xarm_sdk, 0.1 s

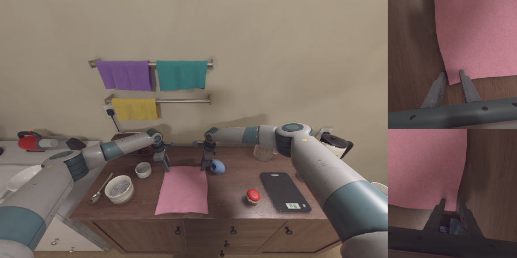R 684 -54 128, 0 17 -98, 100 0 0, 35. L 677 166 126, 0 -17 -99, -100 0 0, 35. Base. Head 0 35. Camera 146 1 803, 82 0 -58, 0 -100 0
right.set_servo_cartesian([684.0, -54.1, 128.2, 179.9, -10.0, 89.9])
right.set_gripper_position(233)
left.set_servo_cartesian([676.9, 165.7, 126.4, 180.0, -9.9, -89.9])
left.set_gripper_position(233)
base.move(0.0, 0.0, 0.0)
head.move(0.0, 34.9)

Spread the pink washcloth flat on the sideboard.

right.set_servo_cartesian([684.1, -53.7, 125.2, 179.9, -10.1, 89.9])
left.set_servo_cartesian([676.9, 165.1, 121.3, 180.1, -9.8, -89.9])
base.move(-0.1, 0.1, 0.0)
head.move(-0.1, 34.9)
